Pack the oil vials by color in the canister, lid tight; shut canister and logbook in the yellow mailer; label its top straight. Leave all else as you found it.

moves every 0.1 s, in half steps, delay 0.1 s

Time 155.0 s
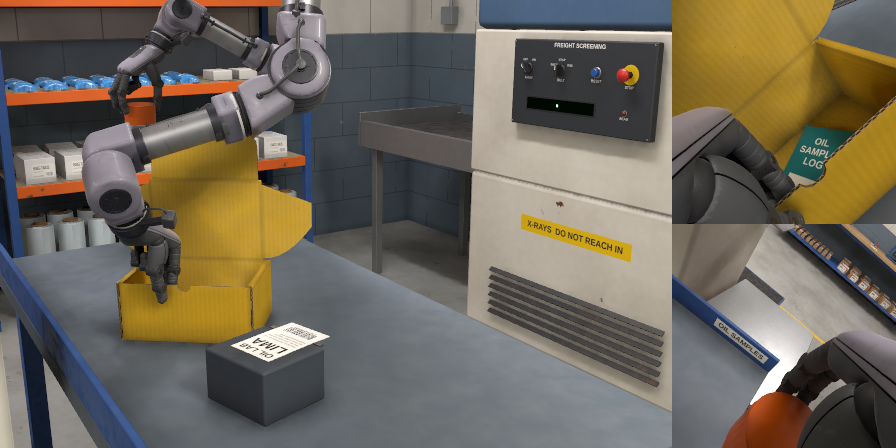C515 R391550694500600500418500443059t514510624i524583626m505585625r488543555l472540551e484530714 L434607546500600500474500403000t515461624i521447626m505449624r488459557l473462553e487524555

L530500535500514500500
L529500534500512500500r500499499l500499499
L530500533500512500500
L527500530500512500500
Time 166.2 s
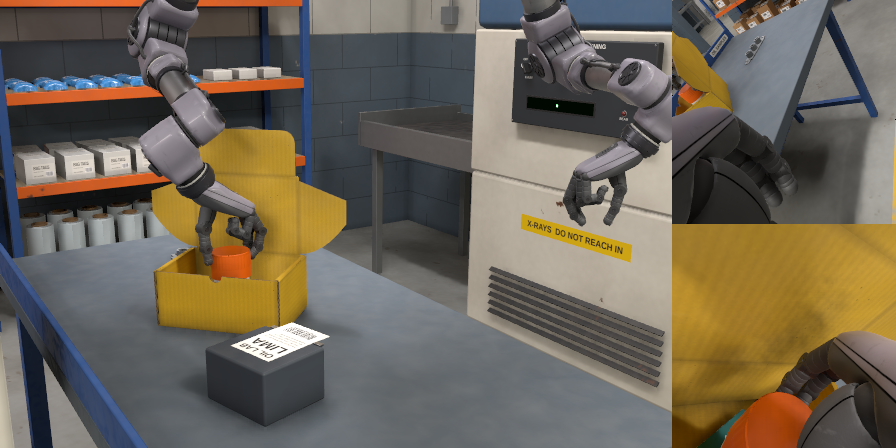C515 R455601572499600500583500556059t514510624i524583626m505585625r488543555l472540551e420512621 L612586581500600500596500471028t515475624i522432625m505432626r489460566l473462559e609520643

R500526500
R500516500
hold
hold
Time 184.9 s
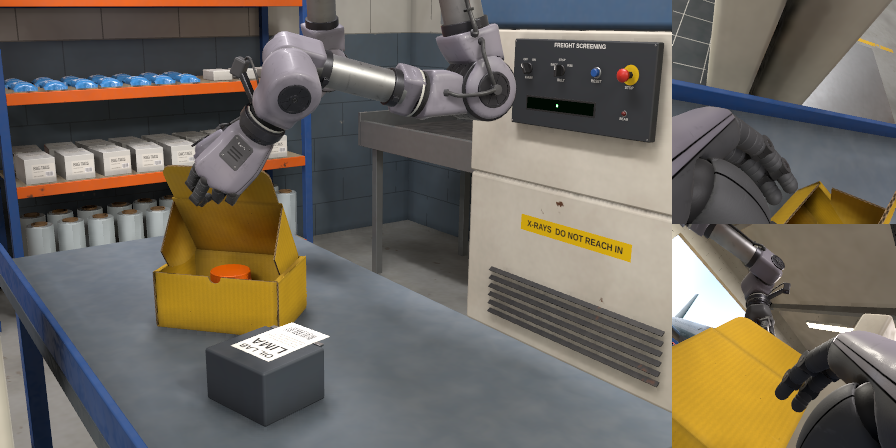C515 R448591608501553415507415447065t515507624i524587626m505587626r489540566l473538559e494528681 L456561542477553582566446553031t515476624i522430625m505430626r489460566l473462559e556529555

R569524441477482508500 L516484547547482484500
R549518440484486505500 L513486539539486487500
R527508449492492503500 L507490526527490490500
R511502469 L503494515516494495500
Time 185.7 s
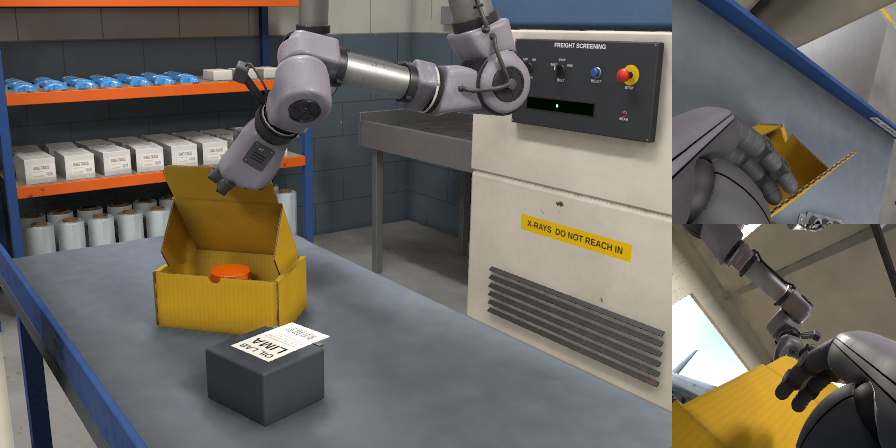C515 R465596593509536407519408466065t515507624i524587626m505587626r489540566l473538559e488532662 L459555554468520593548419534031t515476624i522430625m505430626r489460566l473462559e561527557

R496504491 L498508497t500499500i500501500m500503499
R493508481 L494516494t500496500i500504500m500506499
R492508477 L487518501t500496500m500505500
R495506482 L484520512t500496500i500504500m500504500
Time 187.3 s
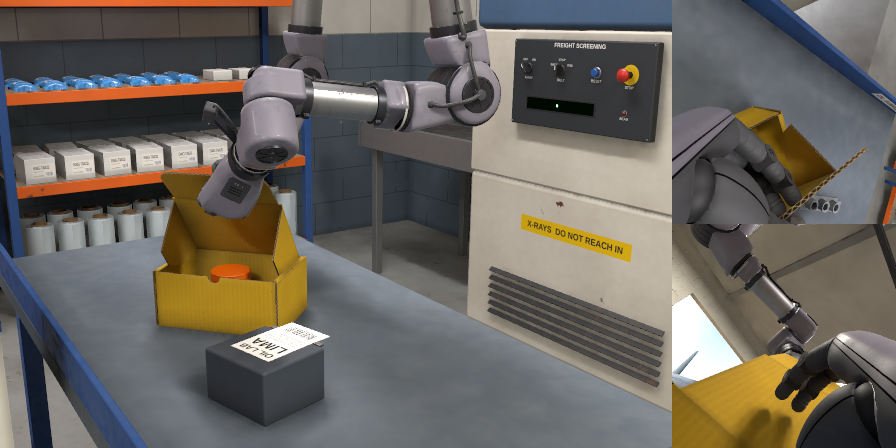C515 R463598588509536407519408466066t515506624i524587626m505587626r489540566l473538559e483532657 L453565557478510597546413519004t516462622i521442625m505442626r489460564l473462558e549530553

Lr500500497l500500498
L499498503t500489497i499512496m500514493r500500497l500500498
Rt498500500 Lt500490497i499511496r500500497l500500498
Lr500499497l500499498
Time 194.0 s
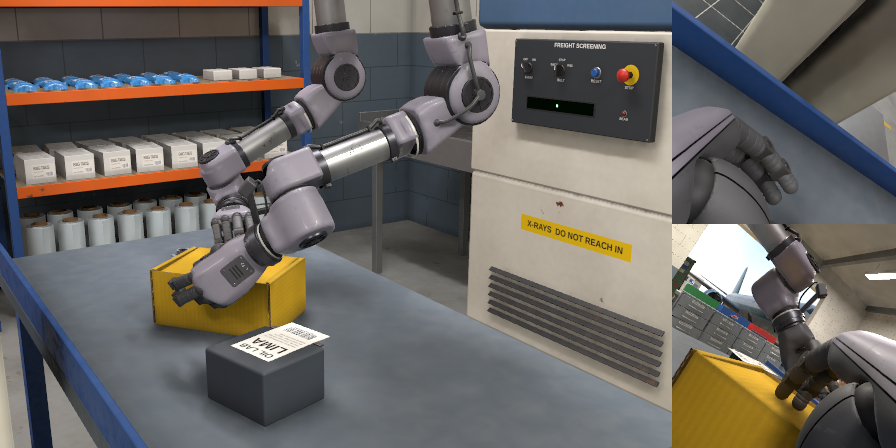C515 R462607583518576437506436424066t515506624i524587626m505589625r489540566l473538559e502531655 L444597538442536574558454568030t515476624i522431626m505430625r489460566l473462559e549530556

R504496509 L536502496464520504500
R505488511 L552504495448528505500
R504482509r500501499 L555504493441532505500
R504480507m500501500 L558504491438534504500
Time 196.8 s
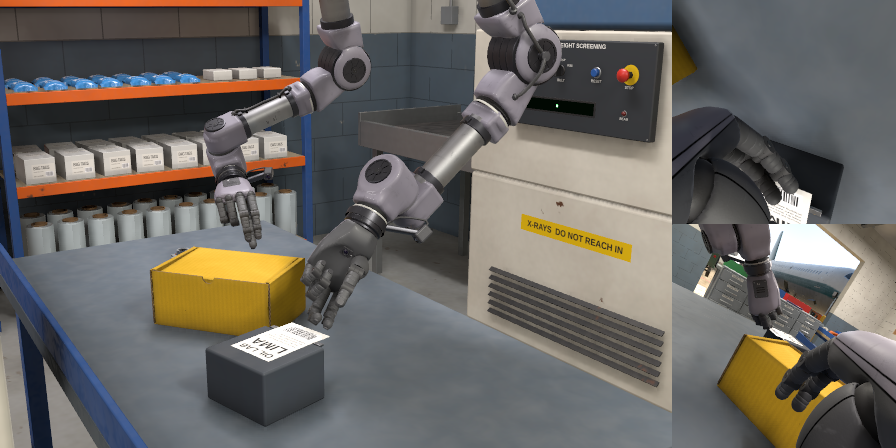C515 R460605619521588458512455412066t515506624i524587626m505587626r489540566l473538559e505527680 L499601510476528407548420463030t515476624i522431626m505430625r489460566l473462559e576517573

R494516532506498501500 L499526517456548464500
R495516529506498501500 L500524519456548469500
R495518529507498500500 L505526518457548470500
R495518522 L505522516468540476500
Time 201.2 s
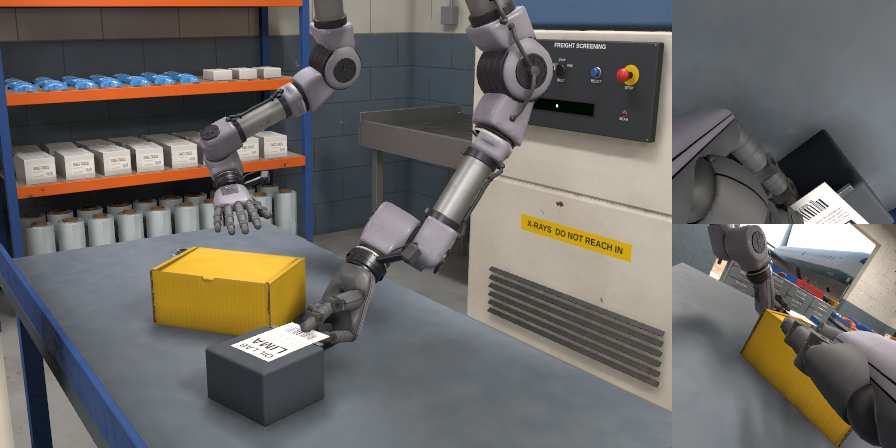C515 R458612630522591465514461409029t555604575i530643597m505653602r480645598l456622585e500526683 L491608510432500427501400500000t515459624i521448626m505448624r488457558l472460552e570523561

L506478506
L512472511
L514466515
L517460520
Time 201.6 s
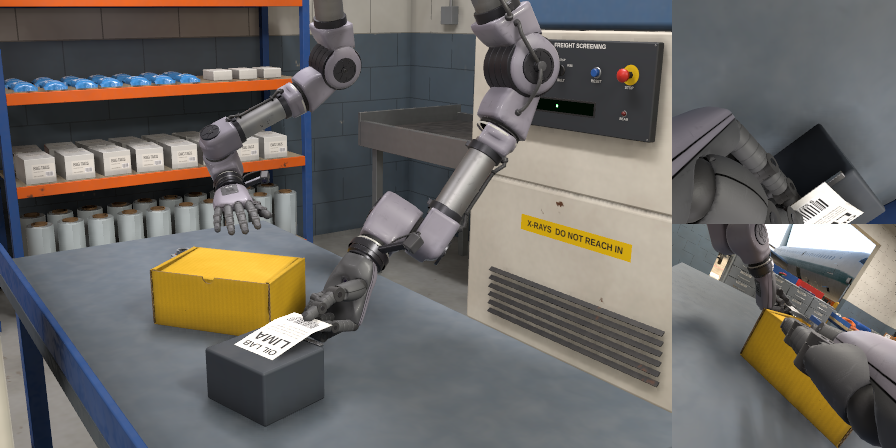C515 R458612630522591465514461409029t555604575i530643597m505653602r480645598l456622585e500526683 L493604511432500427500400500000t515459624i521449626m505448624r488457557l472460552e574520563

L521460525
L516472518
hold
hold
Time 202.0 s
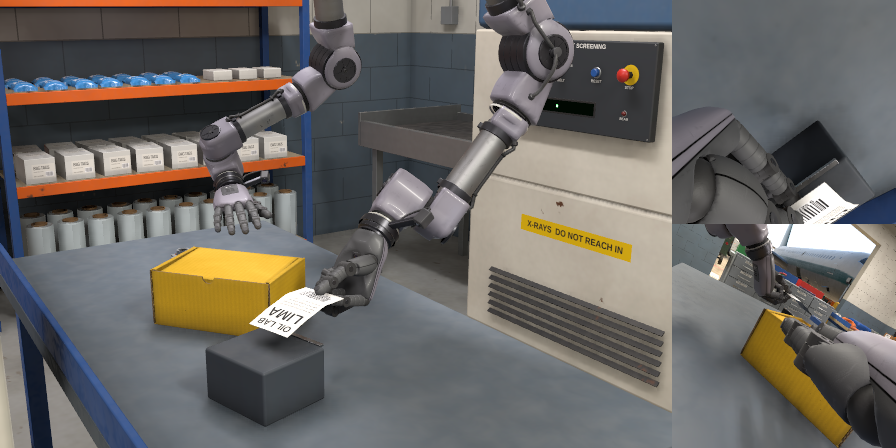C515 R458612630522591465514461409029t555604575i530643597m505653602r480645598l456622585e500526683 L497596516432500427500400499000t515459624i521449626m505448624r488457557l472460552e580515568

hold
hold
B499497505
L500500500 B497491513
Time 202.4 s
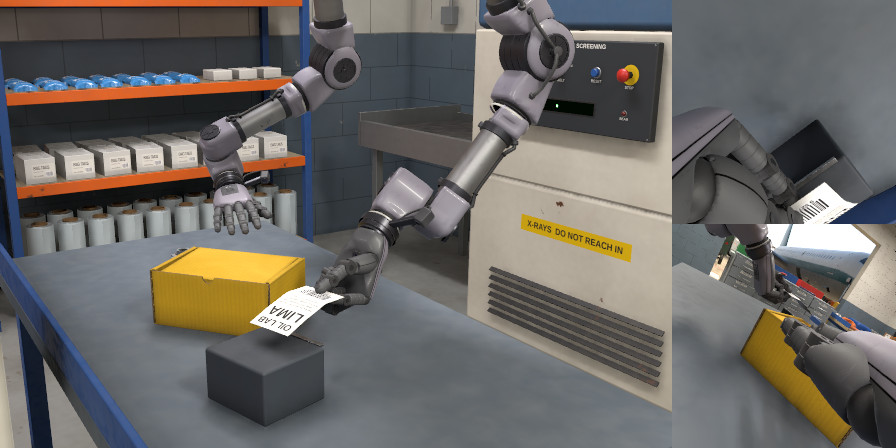C515 R458612630522591465514461409029t555604575i530643597m505653602r480645598l456622585e500526683 L496596515432500427500400500000t515459624i521449626m505448624r488457557l472460552e580515568

B495485522
B493479531
B492473539
B490467547
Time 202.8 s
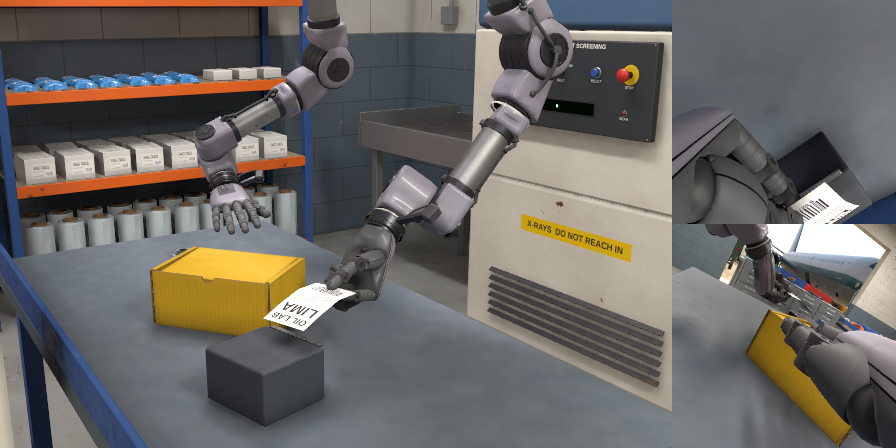C515 R456612632524591466520461410029t555604575i530643597m505653602r480645598l456622585e495526688 L502596520436500423500400500000t515459624i521449626m505448624r488457557l472460552e582515578

B489462554
B488457562
B487453568
B487451571
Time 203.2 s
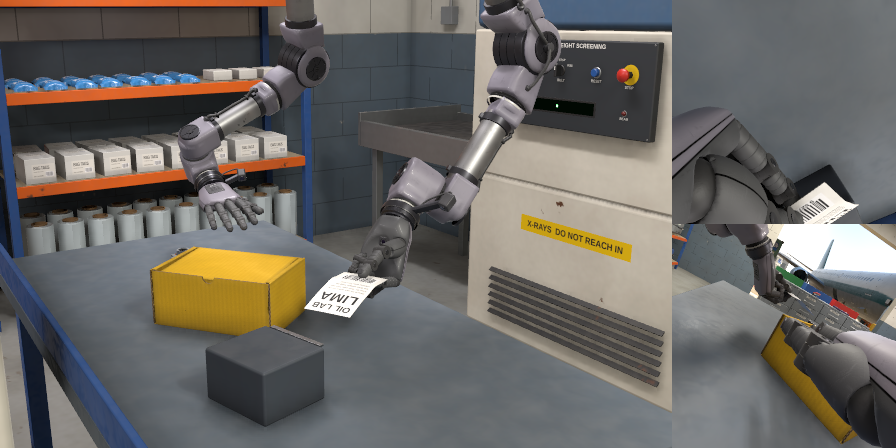C515 R451612637529591470534461414029t555604575i530643597m505653602r480645598l456622585e480526700 L513596535449500414500400500000t515459624i521449626m505448624r488457557l472460552e583515605

B486448576
B486446579
B485444581
B485443582
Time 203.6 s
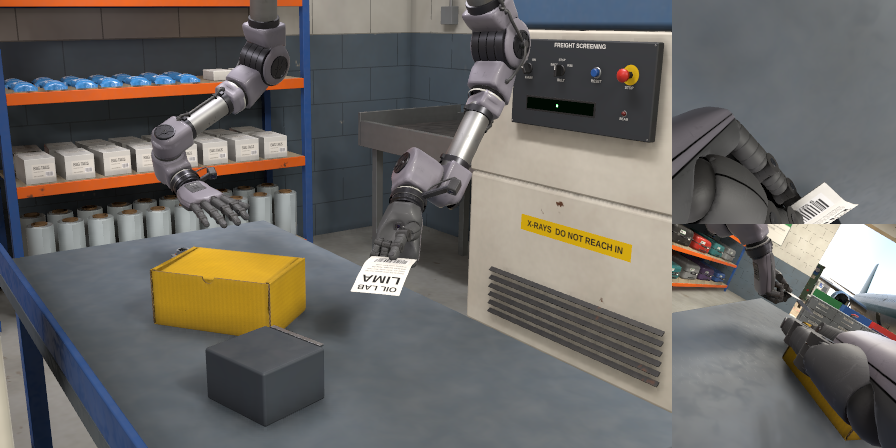C515 R441612644535591478552462424029t555604575i530643597m505653602r480645598l456622585e456526711 L526596558470500405500400500000t515459624i521449626m505448624r488457557l472460552e578515642

B485442583
B486443582
B486444580
B486448575
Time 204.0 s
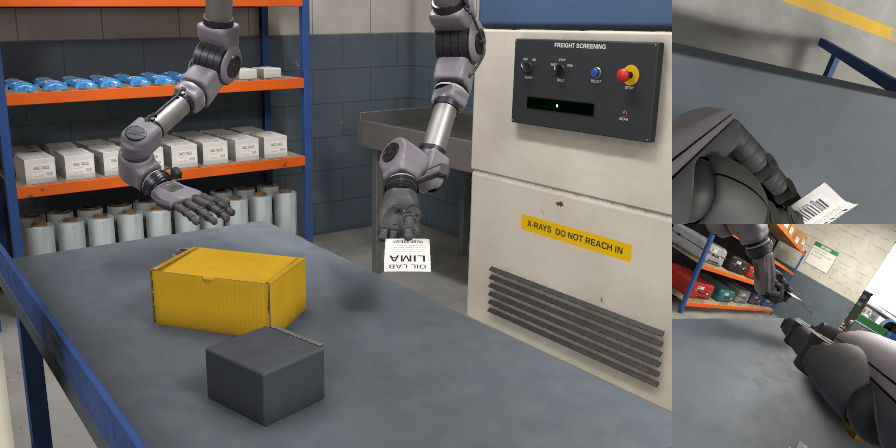C515 R430612649539591487570462439029t555604575i530643597m505653602r480645598l456622585e427526717 L533596586494500400500400500000t515459624i521449626m505448624r488457557l472460552e563515681

B486451571
B487454567
B488458561
B490463555
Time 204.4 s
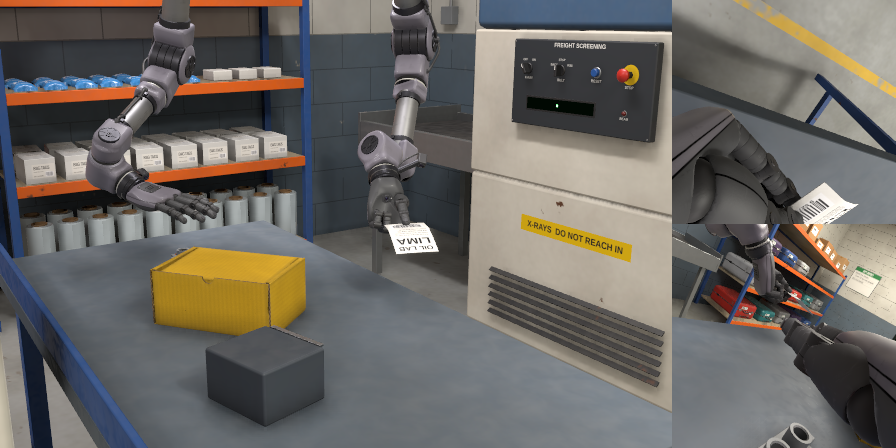C515 R419612651541591496581462456029t555604575i530643597m505653602r480645598l456622585e402526717 L533596612516500401500400500000t515459624i521449626m505448624r488457557l472460552e542515710

B491467548
B492472540
B493479531
B495486522
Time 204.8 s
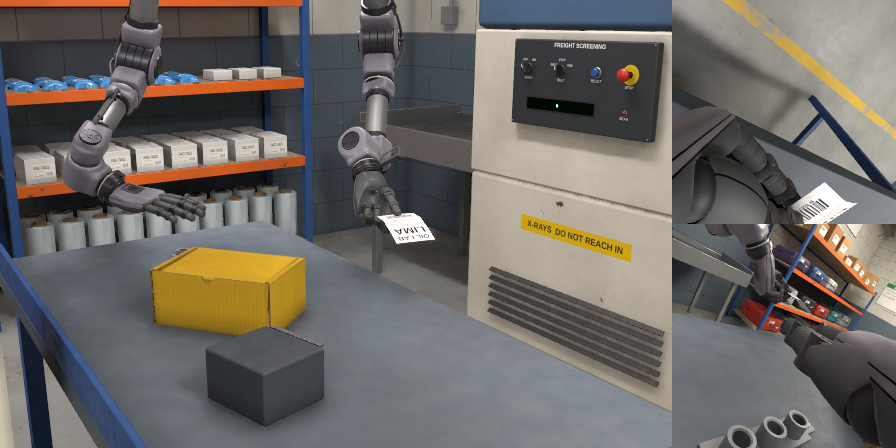C515 R411612650541591502587462468029t555604575i530643597m505653602r480645598l456622585e385526713 L530596628530500405500400500000t515459624i521449626m505448624r488457557l472460552e524515727

B497492513
hold
hold
hold
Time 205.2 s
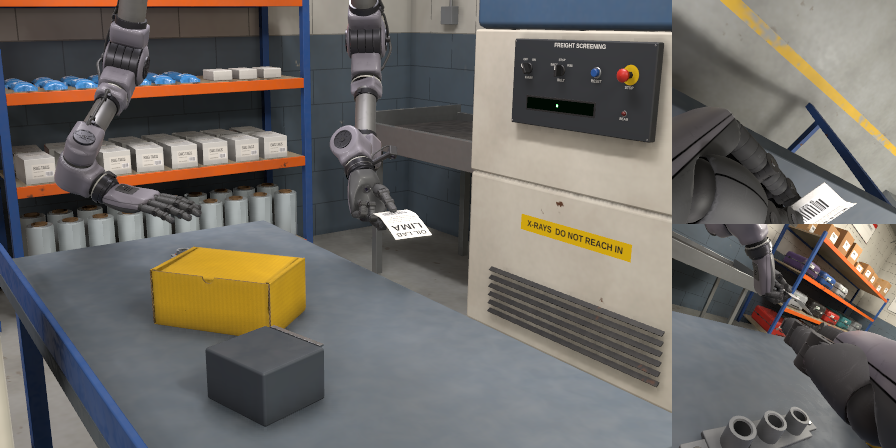C515 R409612650541591504588462472029t555604575i530643597m505653602r480645598l456622585e380526711 L528596633535500406500400500000t515459624i521449626m505448624r488457557l472460552e519515732

hold
hold
hold
R501498490 L495504489500488519500
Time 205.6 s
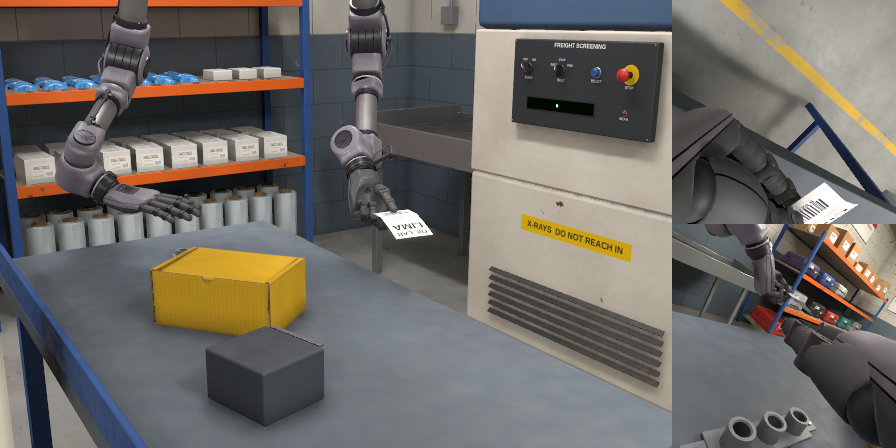C515 R409612650541591504588461472029t555604575i530643597m505653602r480645598l456622585e380526712 L529596633534500406500400500000t515459624i521449626m505448624r488457557l472460552e519515732

R501494480499502503500 L489508476500476540500
R501492471 L486504459495466555500
R503492472499502503500 L491498449489460561500
R502492470498502504500 L497488440484454560500
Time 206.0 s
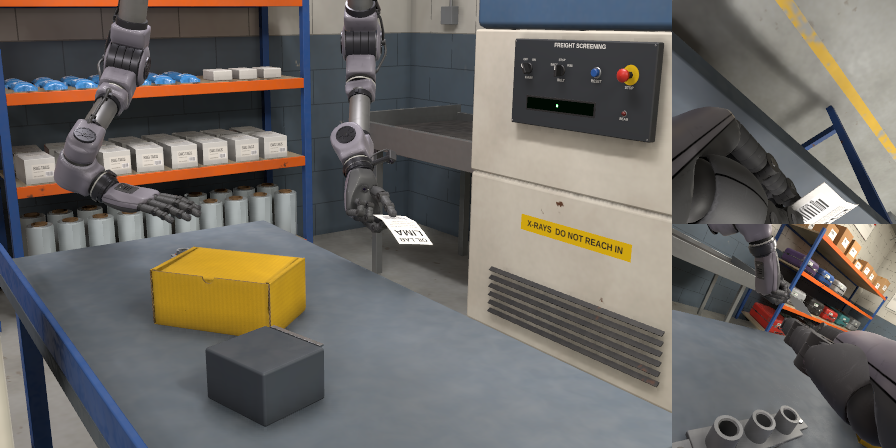C515 R410611646540592503588462471029t555604575i530643597m505653602r480645598l456622585e381527710 L528598629548509413525403504000t515459624i521449626m505448624r488457557l472460552e515517730

R503492467 L504482436482450557500
R501492468499502503500 L511482439481448552500
R501492468499504503500 L514482441482444550500
R503492467497504502500 L516486447487444546500
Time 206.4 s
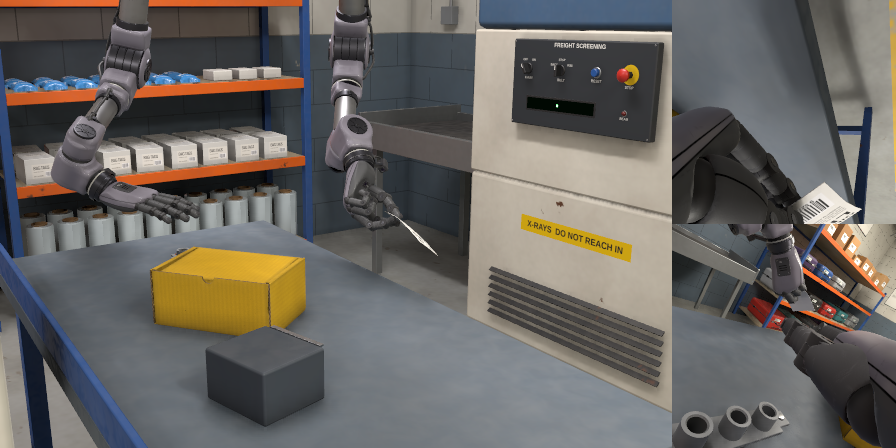C515 R410609639538593502589464470029t555604575i530643597m505653602r480645598l456622585e382528707 L529595616569525432558424531000t515459624i521449626m505448624r488457557l472460552e508522722

R501492468498502504500 L513488449490446544500
R501490468498502504500 L510490453494446542500
R504490469 L506492458496446543500
R502492470499502503500 L498496463501446542500
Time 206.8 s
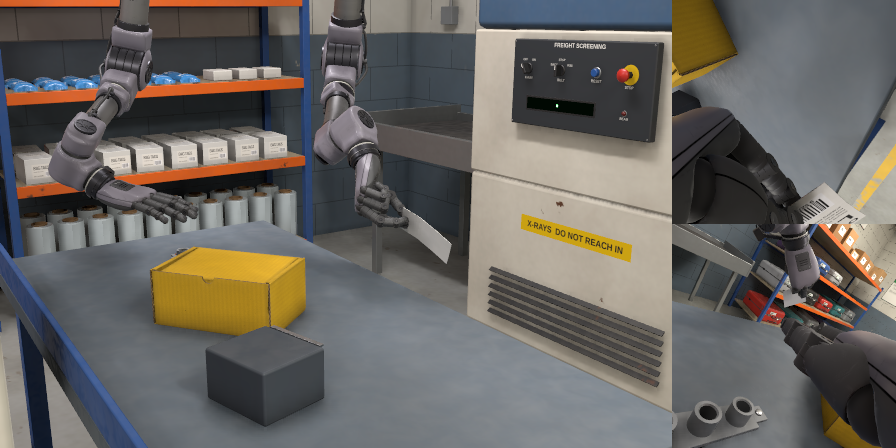C515 R410607632536593499589466469029t555604575i530643597m505653602r480645598l456622585e383529704 L532593606580546460560449561000t515459624i521449626m505448624r488457557l472460552e504526711

R502492470499502503500 L493496464503446541500
R503492467498502504500 L487494465506448539500
R501492468498502504500 L483494470509450540500
R501492468499502503500 L477490472510450538500t502486495m500505497r500500499l500499499
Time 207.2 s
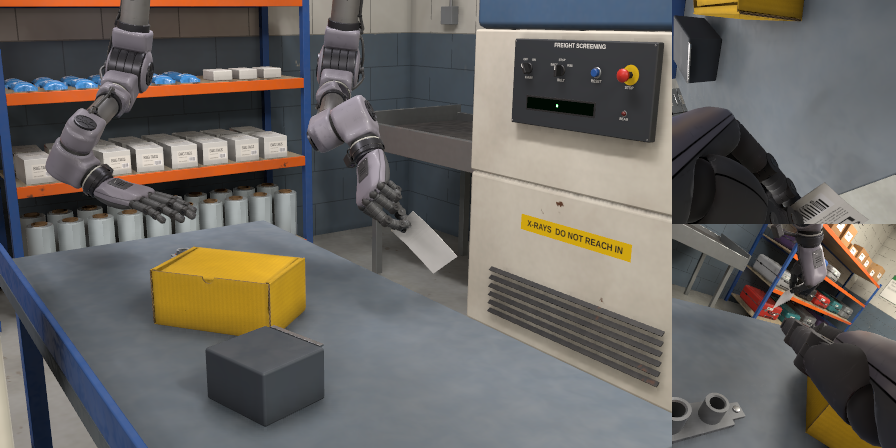C515 R410606625534594498589467468029t555604575i530643597m505653602r480645598l456622585e385530700 L531593599571570492545464582000t515459624i521449626m505448624r488457557l472460552e502530698

R501492468499502503500 L473488472512450537500
R504492469498504504500 L467486474515450538500
R504492469 L466484477517450534500
R502492470499502503500 L462482477521450532500
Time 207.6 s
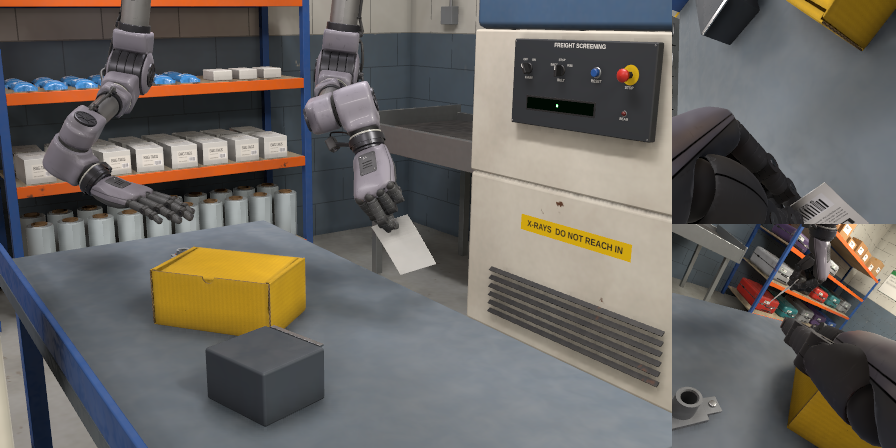C515 R411604619531595497589469467029t555604575i530643597m505653602r480645598l456622585e386531696 L524592595545587521522466591000t515459624i521449626m505448624r488457556l472459551e501531685

R500490467499502503500 L457478473521450532500
R501492468498502504500 L455476474522448531500
R504492469498502504500 L454474473526448529500
R504492469 L453474471526448526500
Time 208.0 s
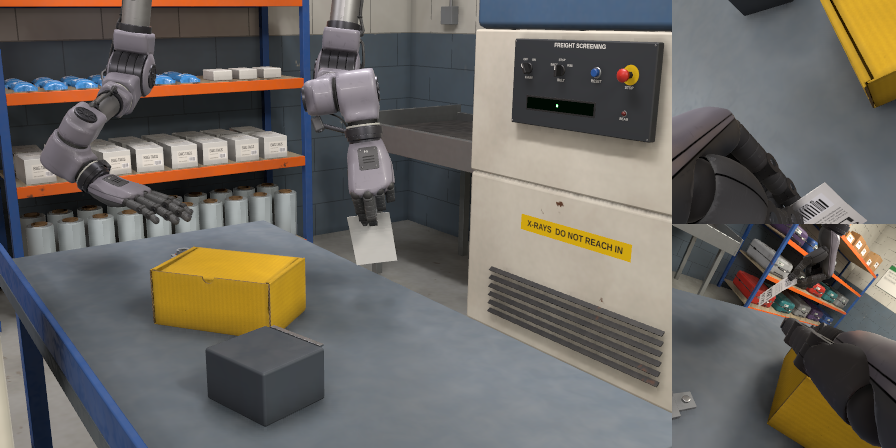C515 R411602612529596495589471466029t555604575i530643597m505653602r480645598l456622585e388531691 L513587591511588546496454589000t515459624i521449626m505448624r488457556l472459551e502531669

R501490468498502501500 L449476469526448526500
R499492469498504504500 L445480466528448525500
R502492470 L441482464531448526500
R504492469499502503500 L437488462530448524500
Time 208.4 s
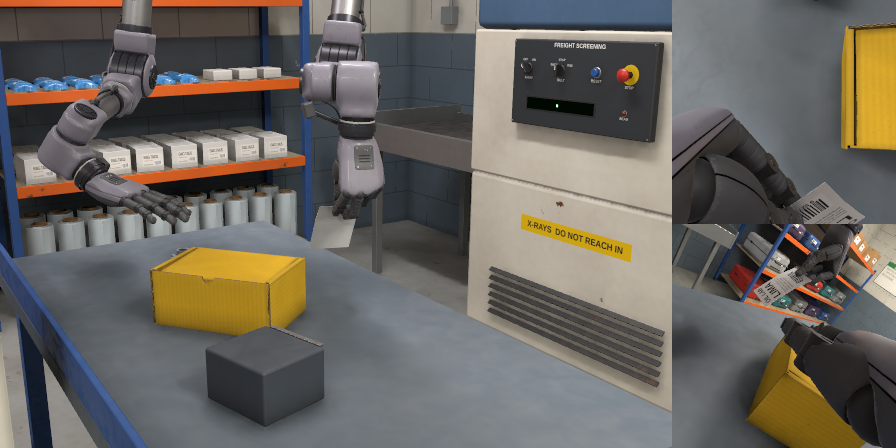C515 R411600605527596493589472464029t555604575i530643597m505653602r480645598l456622585e390531687 L500582585473575560475434571000t515459624i521449626m505448624r488457556l472459551e502527654

R501492468498502504500 L432494461530448524500
R501492468498502504500 L427502461531448526500
R502492470499502503500 L426510462529448527500
R502490470499502503500 L425514465528448525500
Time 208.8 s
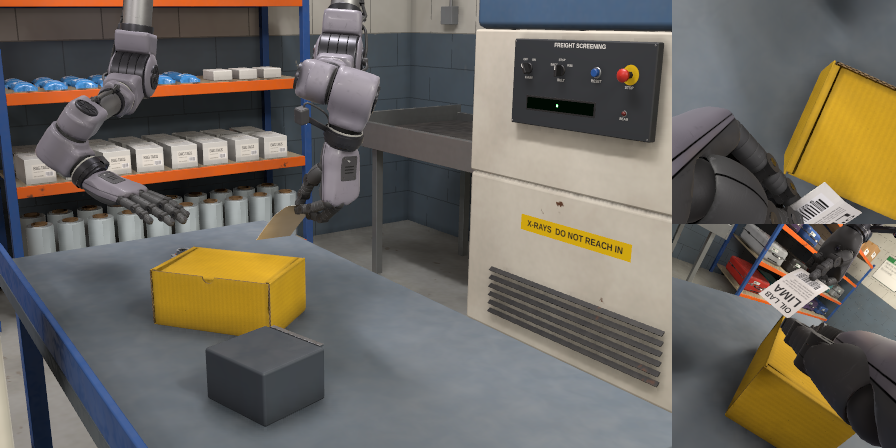C515 R412599598525597492589474463029t555604575i530643597m505653602r480645598l456622585e391531682 L484579576438553558467415542000t515459624i521449626m505448624r488457556l472459551e502521640

R501492471498502504500 L427516468525450524500
R501494476 L441516474520458520500
R503496482498502501500 L458512482514468515500
L477508491506482506500
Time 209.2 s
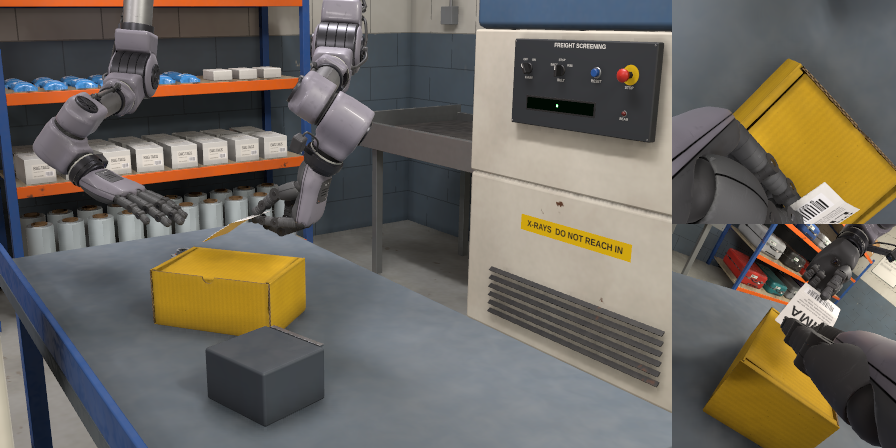C515 R412597592522597491589476462029t555604575i530643597m505653602r480645598l456622585e393531677 L468582569413529539474404513000t515459624i521449626m505448624r488457556l472459551e502516632

L492504498501494502500
R500500500
hold
hold
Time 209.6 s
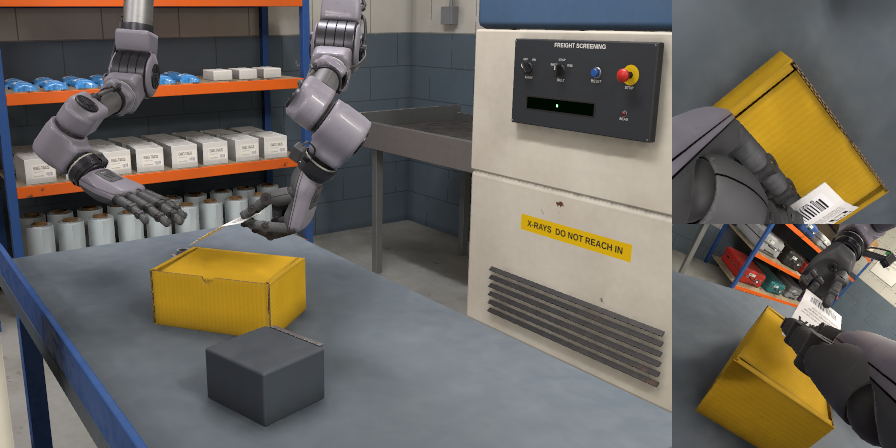C515 R412597590522597490589476462029t555604575i530643597m505653602r480645598l456622585e393531676 L465582567409525533476403508000t515459624i521449626m505448624r488457556l472459551e501516631

hold
R518508495 L499518498496500491500
R536516489 L496536498495500482500
R541520486 L496540498494500480500
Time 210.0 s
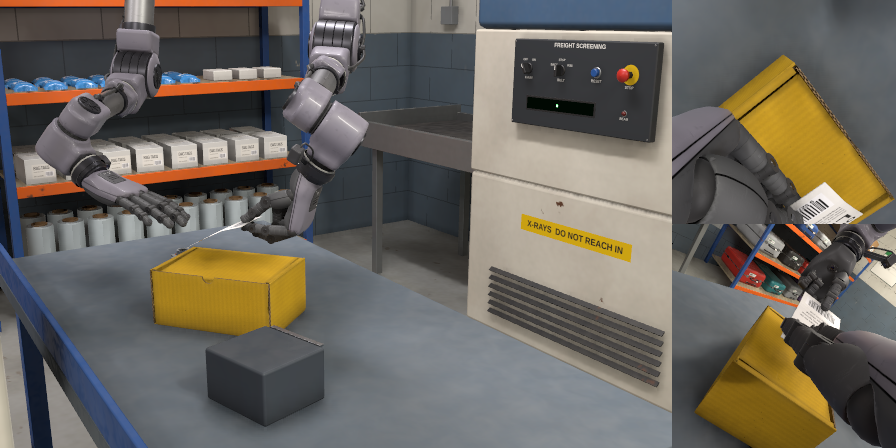C515 R415598590522597490589476462029t555604575i530643597m505653602r480645598l456622585e394531676 L465585567411530533472405510000t515459624i521449626m505448624r488457556l472459551e501515631

R536520486500498500500 L498536497493498481500
R531524489 L499532498494498483500
R523524492 L500526500496500486500
R514516496 L500516500496500491500
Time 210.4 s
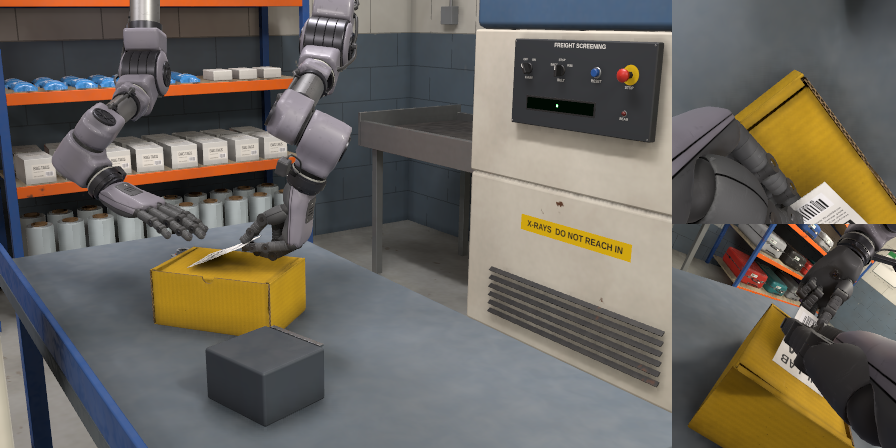C515 R422603587522597491589476462029t555604575i530643597m505653602r480645598l456622585e400530671 L465593567415543531459410513000t515459624i521449626m505448624r488457556l472459551e497514631

hold
hold
hold
hold
hold
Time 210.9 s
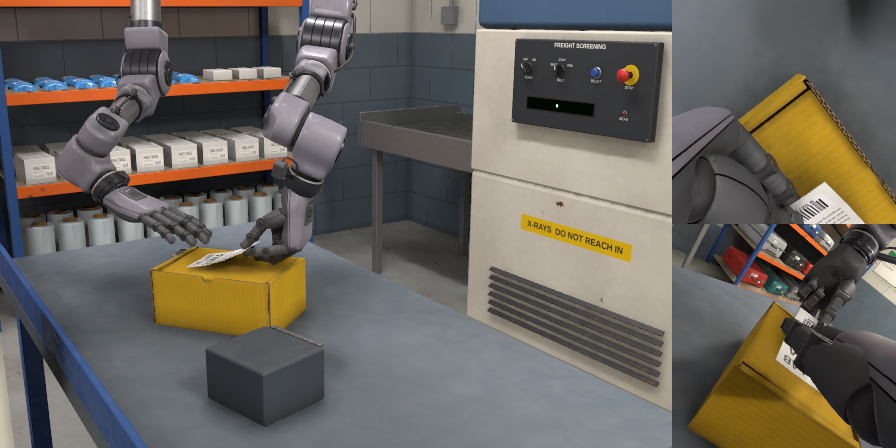C515 R423604587522597491589476462029t555604575i530643597m505653602r480645598l456622585e401530669 L465595567416546530457411515000t515459624i521449626m505448624r488457556l472459551e496514631

R496512500
R496524500
R497530499
R502530499
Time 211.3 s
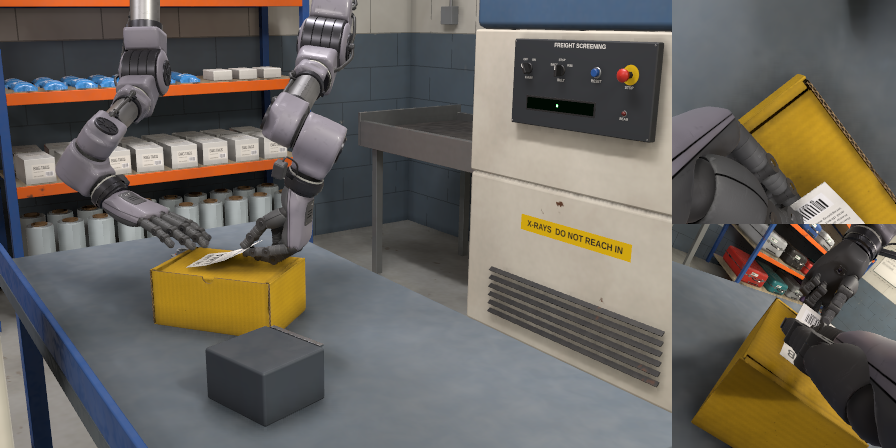C515 R423607587522597491589476462029t555604575i530643597m505653602r480645598l456622585e401530668 L465595567416546530457411515000t515459624i521449626m505448624r488457556l472459551e496514631

R504530500
R503530498
R502528499
R498524501i500499501m500499502r500500499
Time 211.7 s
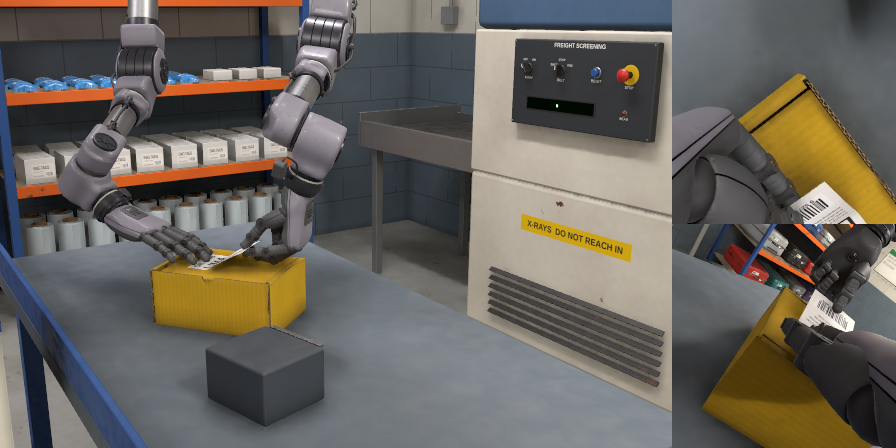C515 R423613586523597491589475462030t555604575i530643596m505655600r480645598l456622585e400528663 L465595567416546530457411515000t515459624i521449626m505448624r488457556l472459551e496514631

R499520503i500499502m500497505 Li499510496m500504499
R500514504503502505500i500498503r500498503
Rm500496506r500498502
Ri499496506m500495507r500497504
